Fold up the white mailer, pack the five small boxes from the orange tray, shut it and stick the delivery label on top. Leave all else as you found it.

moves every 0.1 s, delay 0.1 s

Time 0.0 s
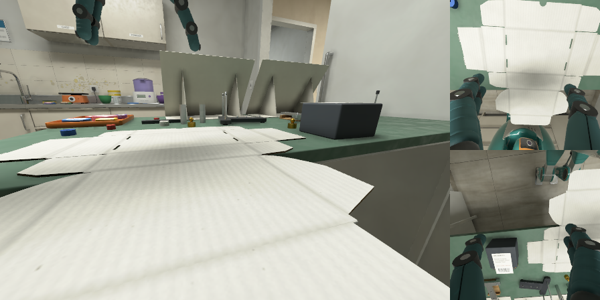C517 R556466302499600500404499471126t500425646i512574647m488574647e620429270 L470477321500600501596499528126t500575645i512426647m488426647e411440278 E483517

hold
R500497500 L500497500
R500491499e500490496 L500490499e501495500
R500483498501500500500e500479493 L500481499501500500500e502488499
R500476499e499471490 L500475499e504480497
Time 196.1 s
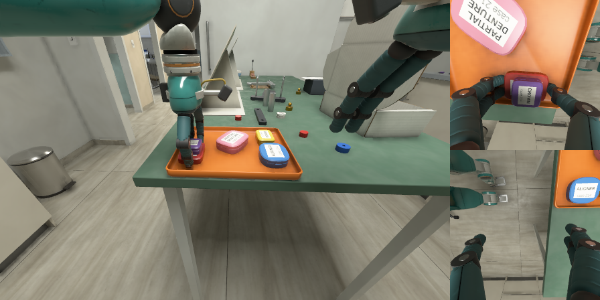C532 R541521285500600500501500600126t500425645i512574647m488574647e614477267 L483545324500600501499501400065t500543645i512461646m488460646e419487283 E500532

Lt500488499
Lm500509499
L500494500
L500484500
L501476501
L503474501
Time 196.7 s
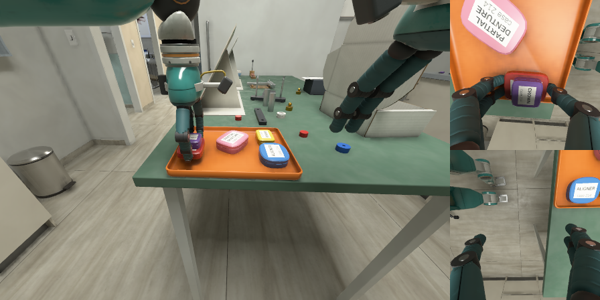C532 R541521285500600500501500600126t500425645i512574647m488574647e614477267 L483540324500600501499501400065t500543645i512461646m488460646e419486284 E500532

L509478504500504500500
L515485507499512500500
L521491510499519500500e524488508
L526494513500521500500
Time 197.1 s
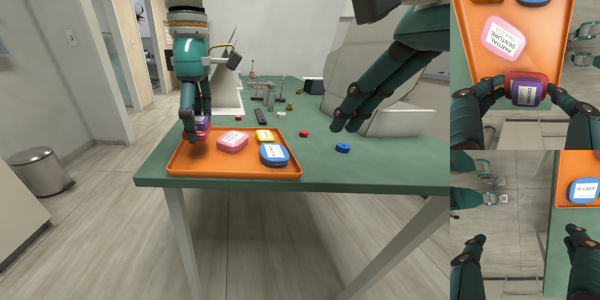C532 R541521285500600500501500600126t500425645i512574647m488574647e614477267 L488532326500600500487500401065t500543645i512461646m488460646e423481286 E500532

L529495514500522500500
L529495514500522500500
L526495512501520500500
L521496510501516500500
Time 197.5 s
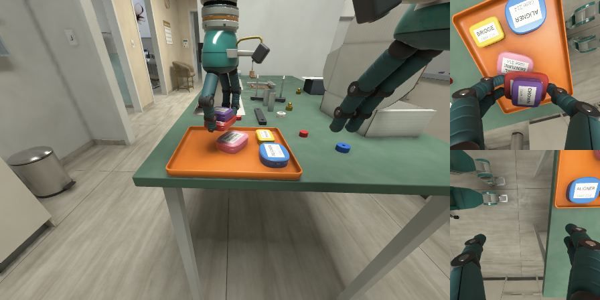C532 R541521285500600500501500600126t500425645i512574647m488574647e614477267 L500530332500600499456499410065t500543645i512461646m488460646e437476288 E500532

L513498507500511500500
L506499503
hold
hold
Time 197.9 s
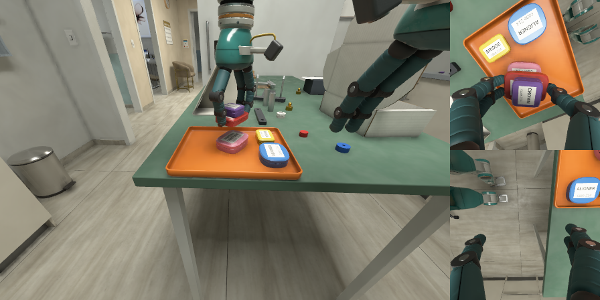C532 R541521285500600500501500600126t500425645i512574647m488574647e614477267 L505529334500600499444499417065t500543645i512461646m488460646e446475289 E500532

L499510501
L499520502
L500521501
L500516501
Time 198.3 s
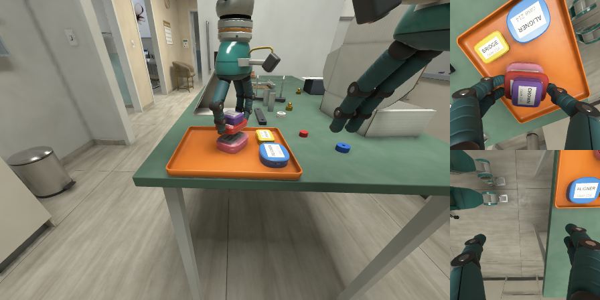C532 R541521285500600500501500600126t500425645i512574647m488574647e614477267 L504533335500600499444499417065t500543645i512461646m488460646e446477288 E500532

L500512500
L500510499
hold
hold
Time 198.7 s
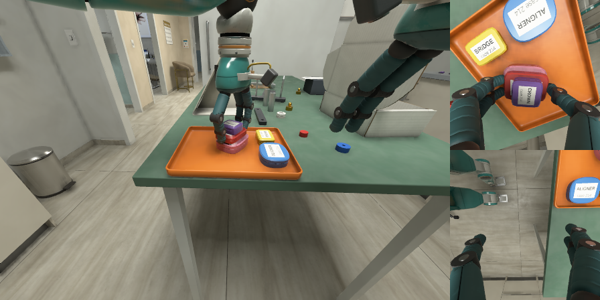C532 R541521285500600500501500600126t500425645i512574647m488574647e614477267 L504539335500600499444499417065t500543645i512461646m488460646e447480288 E500532

hold
Lt500494500i500505500m500505500
Lt500501500i500501500m500501500
L500499500t500501500i500498500m500498500
Lt500502500i500497500m500497500
L500498500t500503500i500496500m500496500
Lt500508500i500491500m500492500
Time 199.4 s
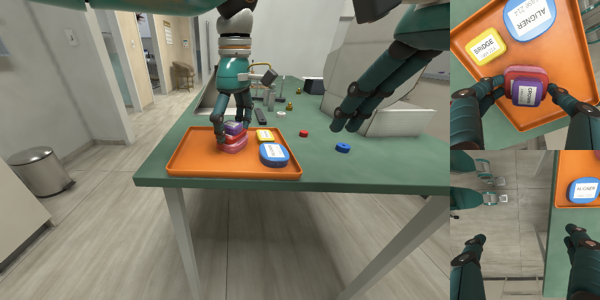C532 R541521285500600500501500600126t500425645i512574647m488574647e614477267 L504539335500600500444499417068t500545645i512460647m488459647e447480288 E500532

Lt500508500i500490500m500490500
hold
hold
Li500498500
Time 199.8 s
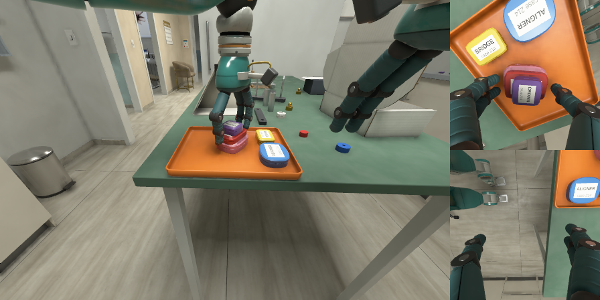C532 R541521285500600500501500600126t500425645i512574647m488574647e614477267 L504539335500600500444499417085t500553645i512450647m488450647e446480288 E500532

hold
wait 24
L500505500
L500511500
L500514500
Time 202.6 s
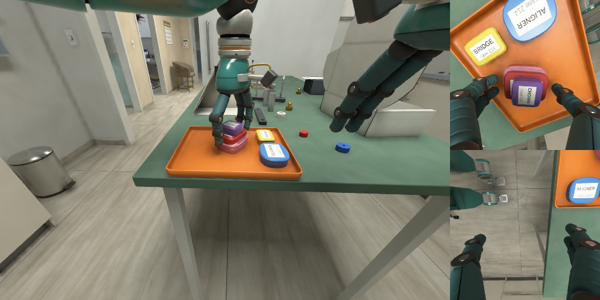C532 R541521285500600500501500600126t500425645i512574647m488574647e614477267 L504540335500600499444499417088t500553645i512448647m488448647e447480288 E500532

L500513500
L500508500
hold
hold
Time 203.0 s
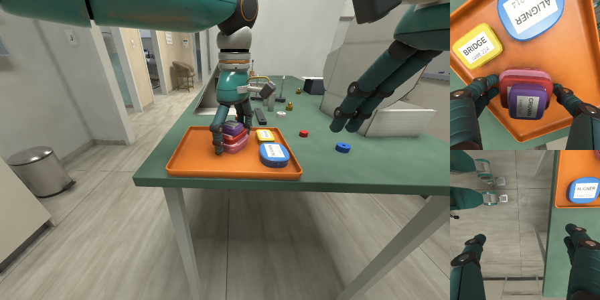C532 R541521285500600500501500600126t500425645i512574647m488574647e614477267 L504545335500600500444499417088t500553645i512448647m488448647e447483287 E500532

Lt500494500i500504500m500504500
Li500505500m500505500
hold
Li500505500m500505500
Li500505500m500505500
Lt500499500i500505500m500505500
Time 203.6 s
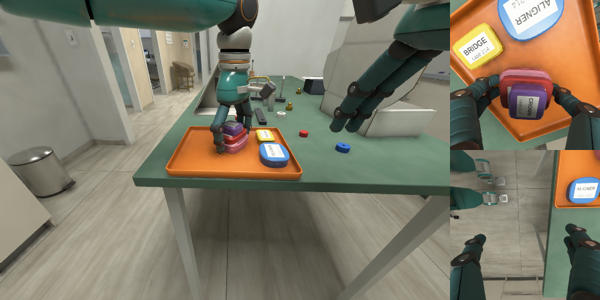C532 R541521285500600500501500600126t500425645i512574647m488574647e614477267 L505545335500600500444499417077t500548645i512454647m488454647e447483287 E500532

Lt500497500i500501500m500505500
Lt500501500m500501500
Lt500496500i500503500m500503500
Lt500491500i500507500m500506500
Lt500488500i500509500m500508500
hold
Lt500488499i500510499m500510499
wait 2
L500488500
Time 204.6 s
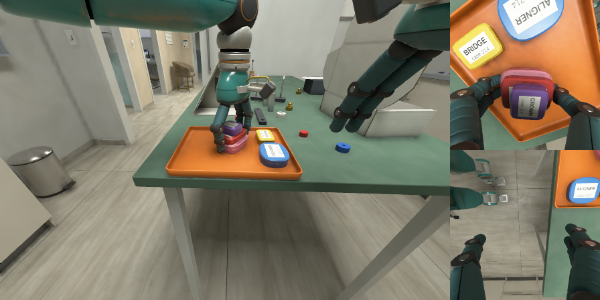C532 R541521285500600500501500600126t500425645i512574647m488574647e614477267 L504545335500600499444499417072t500547646i512457647m488457647e447483287 E500532

L500475500
L499468500e495481504
L497470498500499500500e493482503
L492473491500497500500e483487502
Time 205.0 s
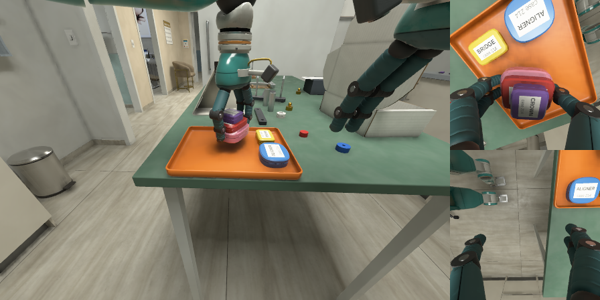C532 R541521285500600500501500600126t500425645i512574647m488574647e614477267 L504536335500600500444500417072t500547645i512457647m488457647e446478288 E500532

R500500501500499500500t500505500i500496500m500496500 L485476483500494500500
R498501506500495500500t500513500i500488500m500488500 L476486475500492500500
R495501513500489500500i500488500 L472492470499490500500
R492503523500482500500t500510500i500489500m500490500 L470496468499489500500
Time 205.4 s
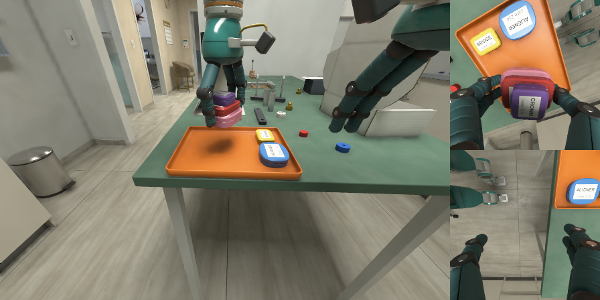C532 R541521286500600500497500600122t500430646i512569647m488569647e613477268 L498526328500600501451501413072t500547645i512457647m488457647e434475289 E500532

R490504531501476500500t500507500i500489500m500490500 L470496468499489500500
R489504535501472500500t500505500i500489500m500489500 L470496468499490500500
R489504538501470500500t500505500i500489500m500489500 L470496468499490500500
R488505539501469500500t500506500i500489500m500490500 L470496468499489500500
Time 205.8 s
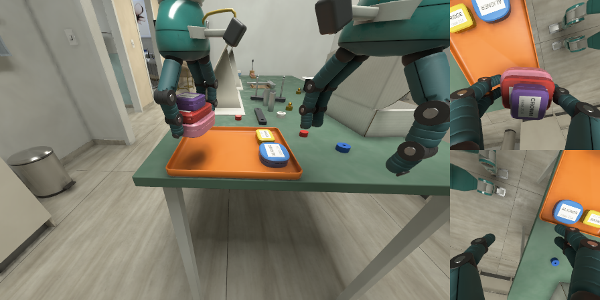C532 R537522298500600500464500593096t500442646i512554647m488556647e607478272 L485524314500600501466501406072t500547645i512457647m488457647e416477285 E500532

R488504538501469500500t500507500i500489500m500489500 L470496468499489500500
R488504538501470500500t500508500i500489500m500489500 L470495468499489500500
R488505538501470500500t500508500i500488500m500489500 L470495468499490500500
R488505539501469500500t500509500i500490500m500488500 L470496468499490500500e468493480
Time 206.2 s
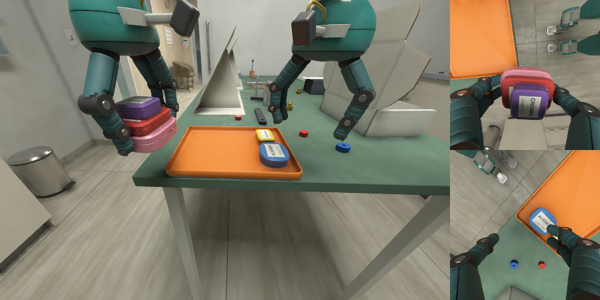C532 R532524313500600500430500571079t500448646i512543647m488545647e597478279 L473522302501600501480501402072t500547645i512457647m488457647e401477278 E500532

R488504538501469500500t500509500i500495500m500495500 L471496469499490500500
R489504536501470500500t500509500i500496500m500495500 L475496473499491501500
R490504534502473500500t500510500 L480497479499492501500
R492503526501479500500t500505499i500494499m500493499 L489498488
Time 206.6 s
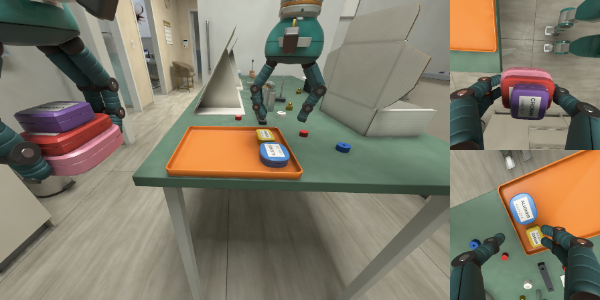C532 R527526329500600499406501533059t500458646i512534647m488534647e585477284 L460520288501600501495501400072t500547645i512457647m488457647e387474269 E500532

R495502517501486500500t500503500i500499500m500498500
R498501509501493500500t500505499i500497499m500496499
Rt500502500i500502500m500502500
hold
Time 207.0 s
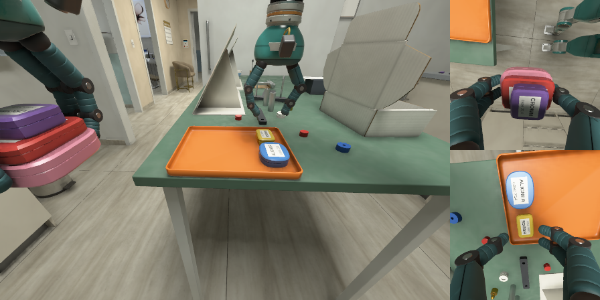C532 R524527339500600500400500505048t500465645i512530647m488530647e578476287 L456520284500600500500500400072t500547645i512457647m488457647e384473266 E500532

hold
R499511501500498500500
R498521502500496501500
R498525502500496501500
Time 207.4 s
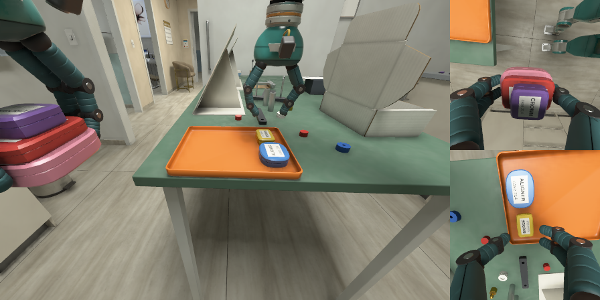C532 R524529339500600500400500504047t500467645i512531646m488532647e578477287 L456520284500600500500500400072t500547645i512457647m488457647e384473266 E500532

R499523502501497500500e498507499
R500520500
R500513500
R500508500
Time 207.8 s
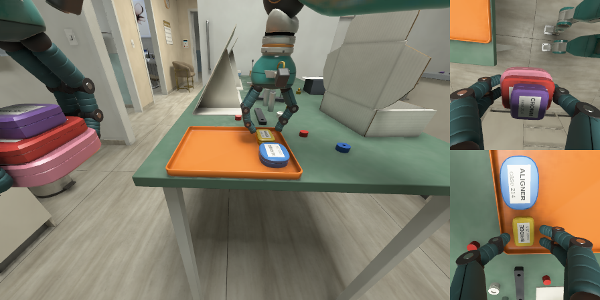C532 R523539340500600500400500499048t500467645i512531646m488532647e577481286 L456520284500600500500500400072t500547645i512457647m488457647e384473266 E500532

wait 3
R500500500
hold
R500502500
R500505500
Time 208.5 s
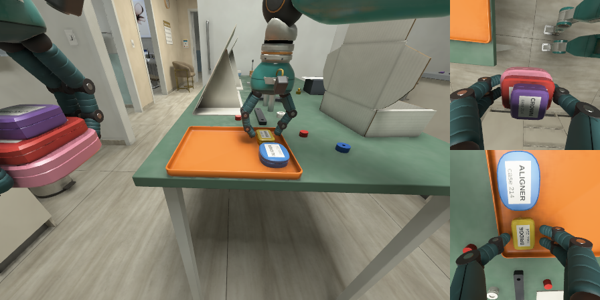C532 R523541340500600501400500499048t500467645i512531646m488532647e577482286 L456520284500600500500500400072t500547645i512457647m488457647e384473266 E500532

R500506500
R500506500
R500506500
R500506500
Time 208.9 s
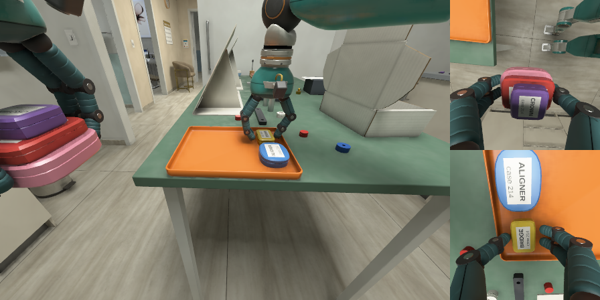C532 R523543340500600500400500500048t500467645i512531646m488532647e576483286 L456520284500600500500500400072t500547645i512457647m488457647e384473266 E500532

R500505500
R500505500
R500500500
hold
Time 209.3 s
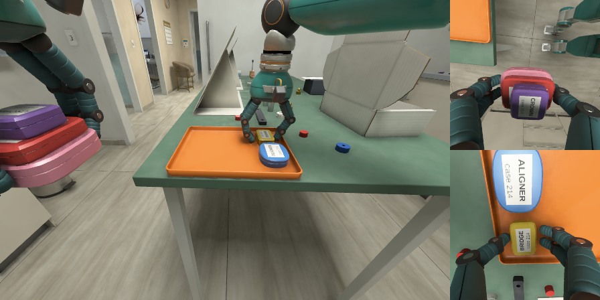C532 R523545340500600501400500500048t500467645i512531646m488532647e576484286 L456520284500600500500500400072t500547645i512457647m488457647e384474266 E500532

hold
hold
hold
Rt500501501
Rt500505500i500495500m500495500
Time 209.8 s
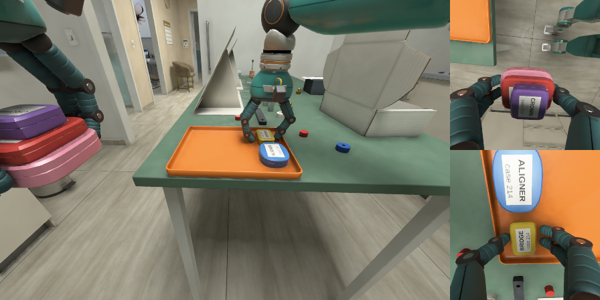C532 R523545340500600500400500500048t500467645i512531646m488532647e576484286 L456520284500600500500500400072t500547645i512457647m488457647e384473266 E500532

hold
Rt500505500m500495500
Rt500505500i500495500m500495500
Rt500505500i500495500m500495500
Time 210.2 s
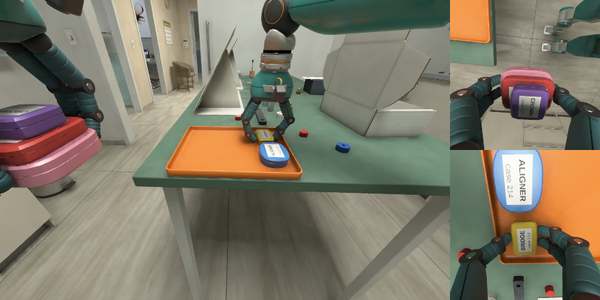C532 R523545340500600500400500500039t500471646i512527646m488527647e576484286 L456520284500600500500500400072t500547645i512457647m488457647e384473266 E500532

Rt500501500m500495500
Rt500504499i500498499m500498499
Rt500508498i500496499m500495499
Rt500513496i500493498m500493498
hold
Rt500512497i500492498m500491498
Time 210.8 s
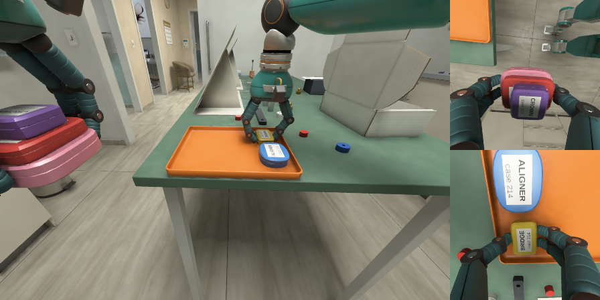C532 R523545340500600500400500499036t500473645i512525646m488525647e576484286 L456520284500600500500500400072t500547645i512457647m488457647e384473266 E500532

hold
hold
R500488500i500491498
R500476499
R500471497500502500500
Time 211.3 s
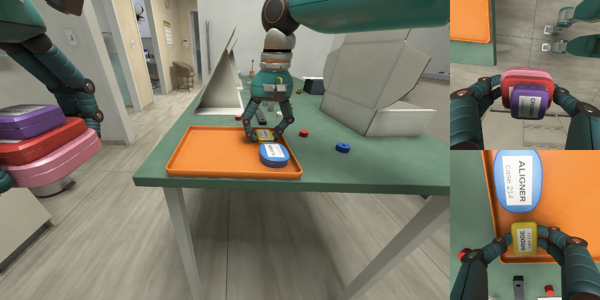C532 R523543340500600500400500499035t500473645i512525646m488525647e576483286 L456520284500600500500500400072t500547645i512457647m488457647e384473266 E500532

R501477494499506500500
R500484493499515500500
R500491492500523500500
R500496490500528500500
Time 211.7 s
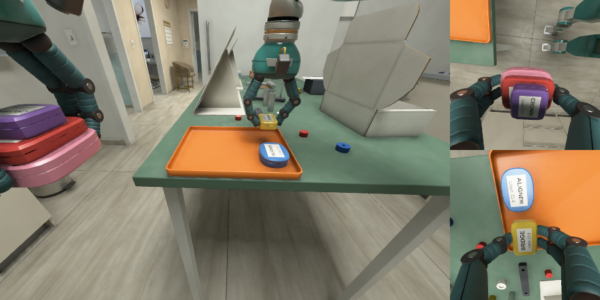C532 R523533338500600500401500511035t500473645i512525646m488525647e578479286 L456520284500600500500500400072t500547645i512457647m488457647e384473266 E500532

R500497489499529500500
R500497488499529500500
R501498488499529500500e508500498
R501499488499529500500
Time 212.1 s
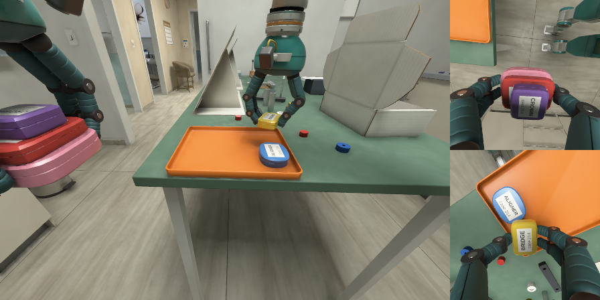C532 R523531333500600500414500551035t500473645i512525646m488525647e581480285 L456520284500600500500500400072t500547645i512457647m488457647e384473266 E500532

R500498487499529500500
R500498487500529500500
R500497488500529500500
R500498487499529500500
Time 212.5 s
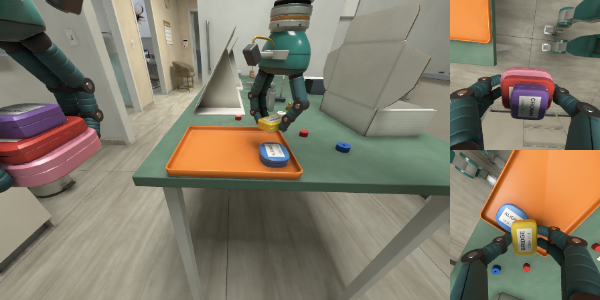C532 R523530328500600500440500580035t500473645i512525646m488525647e585481284 L456520284500600500500500400072t500547645i512457647m488457647e384473266 E500532

R500498487499529500500
R500498488499527500500
R500498490500524500500
R501499492500519500500
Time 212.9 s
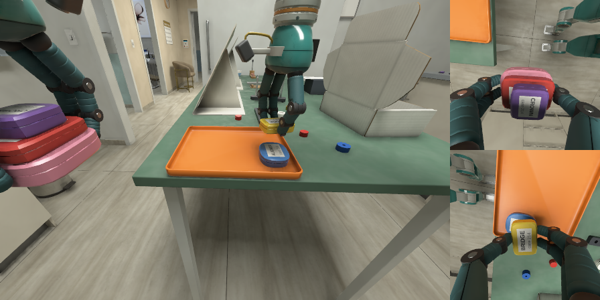C532 R523529322500600500484500599035t500473645i512525646m488525647e587483283 L456520284500600500500500400072t500547645i512457647m488457647e384473266 E500532

R501499495500513500500
R500500497499506500500
R500500499499502500500
hold
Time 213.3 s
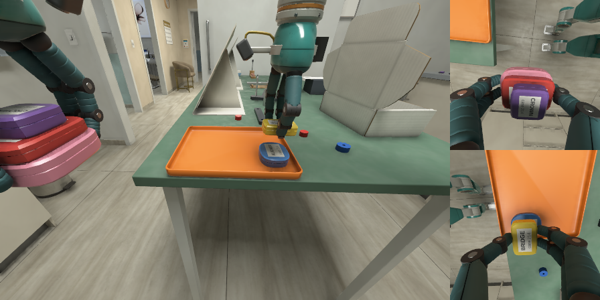C532 R524529320500600500504500600035t500473645i512525646m488525647e588484282 L456520284500600500500500400072t500547645i512457647m488457647e384473266 E500532

hold
R500510502
R499520503
R500522502
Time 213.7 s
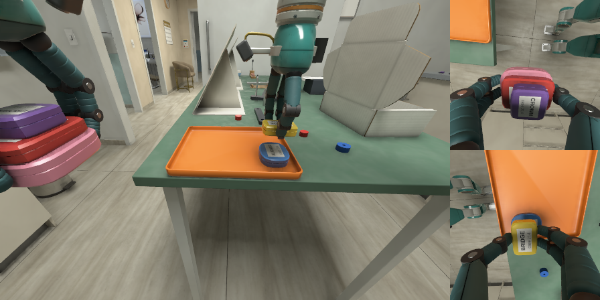C532 R524530320500600499505501600035t500473645i512525646m488525647e588484282 L456520284500600500500500400072t500547645i512457647m488457647e384473266 E500532

R500517502
R500513501501500500500
R500510500
R500505500
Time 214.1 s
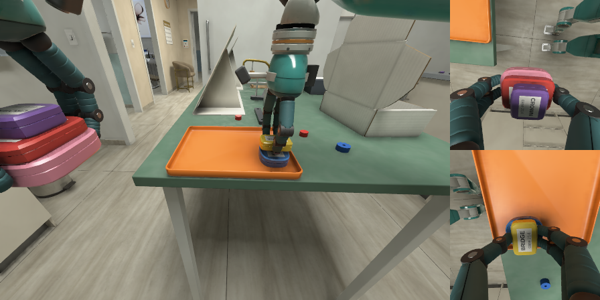C532 R524538321500600499505501600035t500473645i512525646m488525647e587488281 L456520284500600500500500400072t500547645i512457647m488457647e384473266 E500532

hold
hold
Rt500506499i500496499m500495499
R500499500t500499500i500499500m500499500
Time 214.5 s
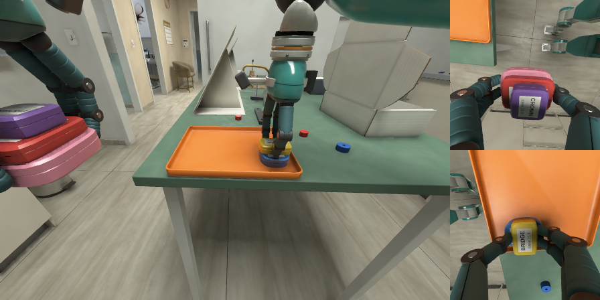C532 R524540321500600500505500600035t500473645i512525646m488525647e587489281 L456520284500600500500500400072t500547645i512457647m488457647e384473266 E500532

R500498500t500499500i500502500m500502500
Rt500498500i500503500m500503500
R500498500t500497500i500504500m500504500
Rt500492500i500508500m500508500
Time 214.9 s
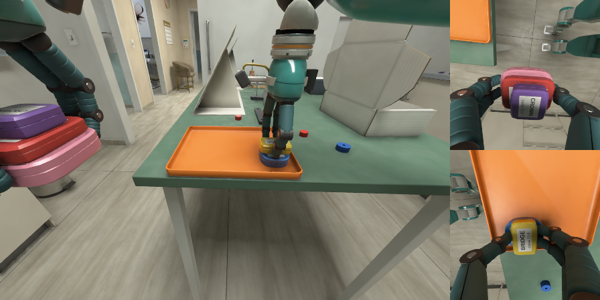C532 R524539321500600500505500600039t500471646i512527647m488527647e587489281 L456520284500600500500500400072t500547645i512457647m488457647e384473266 E500532

Rt500485500i500515500m500516500
Rt500482500i500519500m500520500
Rt500486500
hold
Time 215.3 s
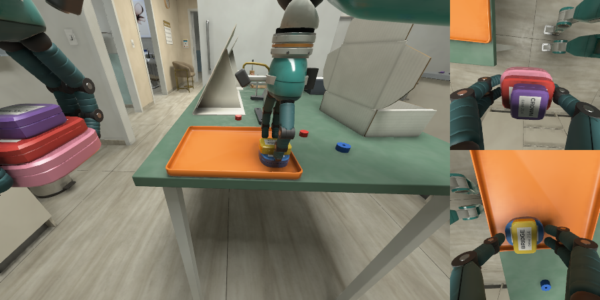C532 R524539321500600500505500600071t500455646i512543647m488543647e587489281 L456520284500600500500500400072t500547645i512457647m488457647e384473266 E500532

hold
Ri500502500
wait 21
R500505500
R500511499
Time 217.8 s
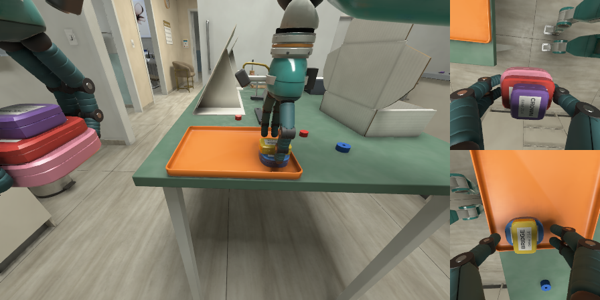C532 R524539321500600500505500600081t500450646i512549647m488549647e587489281 L456520284500600500500500400072t500547645i512457647m488457647e384473266 E500532

R500513499
R500512500e500502499
R500508500
hold
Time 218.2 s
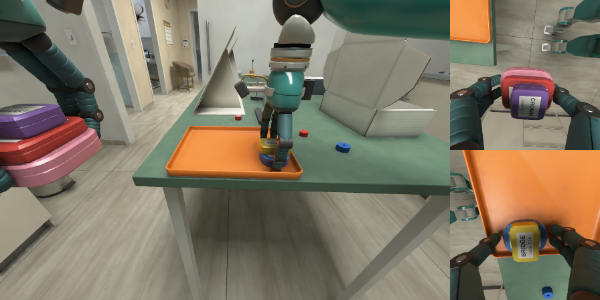C532 R523544321500600500505500600081t500450646i512549647m488549647e587491280 L456520284500600500500500400072t500547645i512457647m488457647e384473266 E500532

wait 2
Rt500504500i500496500m500497500
Rt500505500i500495500m500496500
hold
Ri500495500m500496500
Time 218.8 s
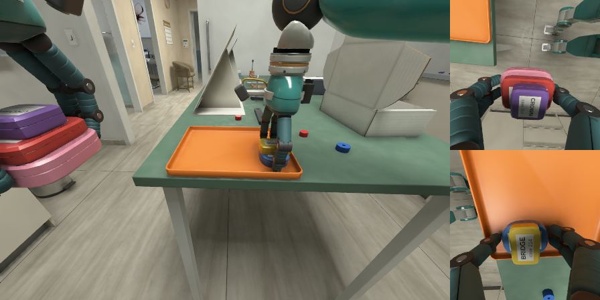C532 R524544321500600500505500600077t500453646i512546647m488547647e587491280 L456520284500600500500500400072t500547645i512457647m488457647e384473266 E500532

Ri500495500m500496500
Rt500501500i500495500m500495500
Rt500502500i500495500m500495500
Rt500504500i500495500m500495500
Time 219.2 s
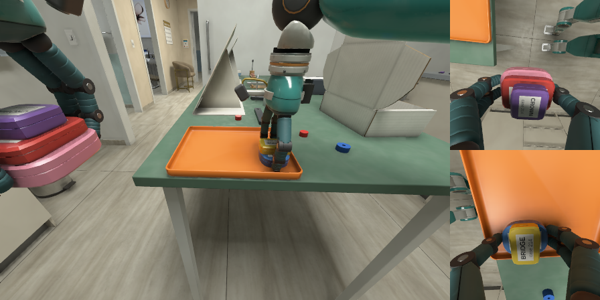C532 R524544321500600500505500600070t500455646i512541647m488543647e587491280 L456520284500600500500500400072t500547645i512457647m488457647e384473266 E500532

Rt500499500i500499500m500500499
Rt500504500i500498500m500498500
Rt500508499i500494499m500494499
Rt500513499i500492499m500491500
Rm500492499
Rt500512499i500490499m500490499
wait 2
R500487500
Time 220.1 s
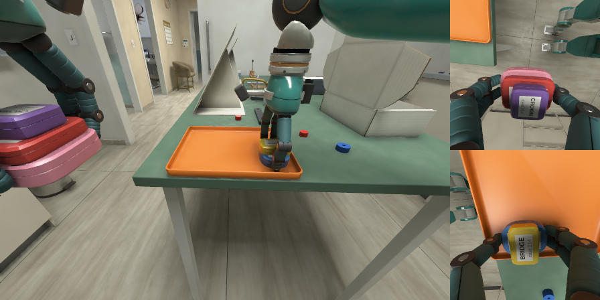C532 R524544321500600500505500600066t500457646i512539647m488540647e587491280 L456520284500600500500500400072t500547645i512457647m488457647e384473266 E500532

R500475501
R500470500
R501471497
R505472490
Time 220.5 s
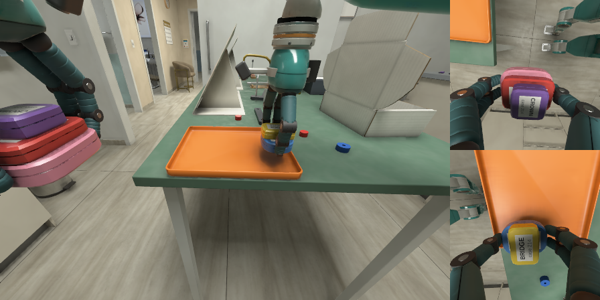C532 R524536321500600500505500600066t500457646i512539647m488540647e588487281 L456520284500600500500500400072t500547645i512457647m488457647e384473266 E500532

R509475482500499500500e517482497
R513482471499498500500e525481492
R517489463e528488488
R518492460499499500500
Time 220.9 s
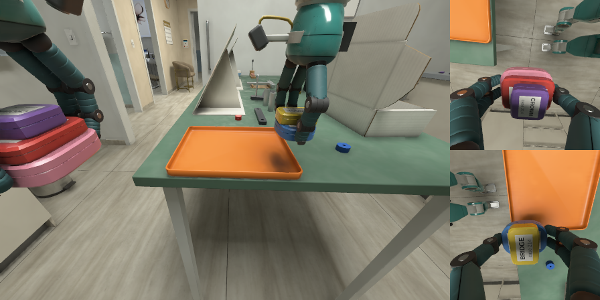C532 R528525311500600500504500600066t500457646i512539647m488540647e595480280 L456520284500600500500500400072t500547645i512457647m488457647e384474266 E500532

R518493460499498500500
R518492461
R518493462499499500500
R517494465499498500500
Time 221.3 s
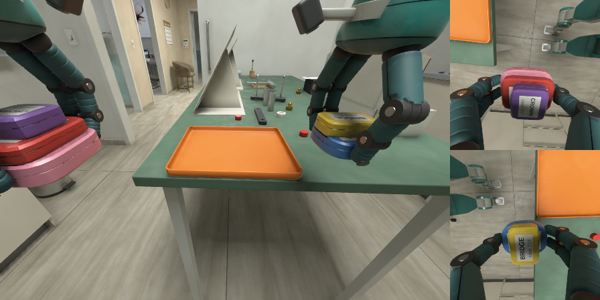C532 R536521294500600500501500600066t500457646i512539647m488540647e606478273 L456520284500600500500500400072t500547645i512457647m488457647e384473266 E500532

R514495471
R508497483
hold
hold
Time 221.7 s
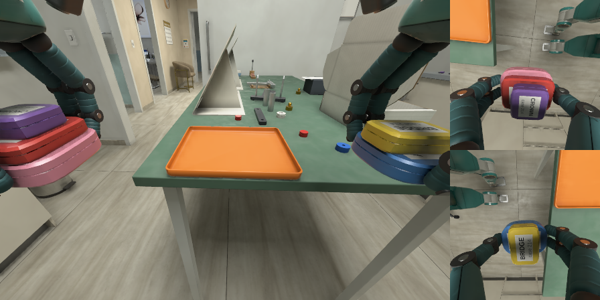C532 R541520284500600500500500600066t500457646i512539647m488540647e614476267 L456520284500600500500500400072t500547645i512457647m488457647e384473266 E500532

hold
R500499500
B498496499
B496490498
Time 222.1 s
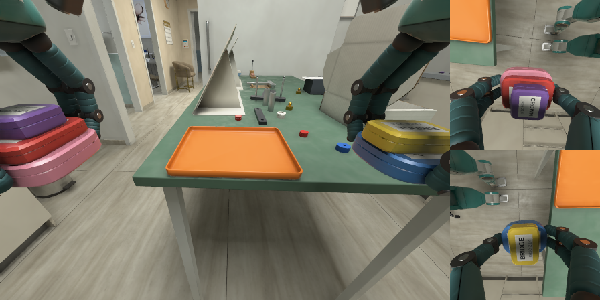C532 R541520284500600500500500600066t500457646i512539647m488540647e614476267 L456520284500600500500500400072t500547645i512457647m488457647e384473266 E500532

B493483497
B491476495
B489471494
B487468493
